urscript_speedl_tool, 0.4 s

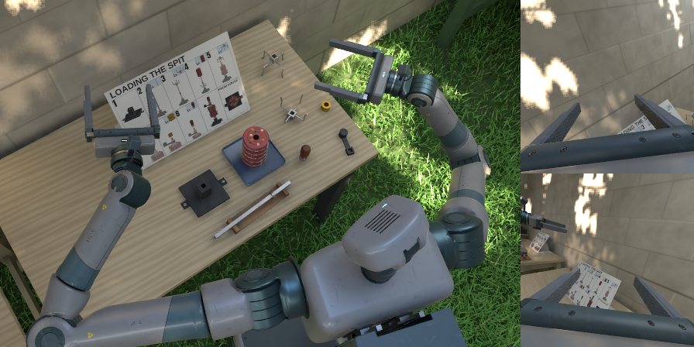R 253 1190 830, -94 7 33, 32 -5 94, 128. L -264 1106 674, -20 7 98, 96 20 19, 128. Base. Camera 2338, 6 92 39, 100 -6 0

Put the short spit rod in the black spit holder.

speedl(in_tool([0.000, 0.000, 0.001, 0.00, 0.00, 0.00]), a=5) # right
rq_move(0) # right
speedl(in_tool([-0.002, -0.002, 0.000, 0.00, 0.00, 0.00]), a=5) # left
rq_move(0) # left
set_base([0.022, 0.206, -0.038])
